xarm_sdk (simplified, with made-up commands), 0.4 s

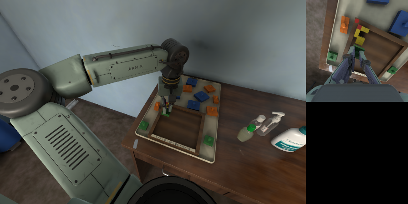R 603 94 86, 0 0 -100, 34 -94 0, 11. Base. Camera 231 27 516, 65 23 -73, 34 -94 0
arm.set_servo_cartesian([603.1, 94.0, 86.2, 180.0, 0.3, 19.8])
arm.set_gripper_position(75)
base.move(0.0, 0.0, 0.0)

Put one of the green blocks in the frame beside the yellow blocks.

arm.set_servo_cartesian([603.3, 99.4, 84.2, 179.9, 0.0, 21.8])
arm.set_gripper_position(56)
base.move(-0.1, -0.1, 0.0)
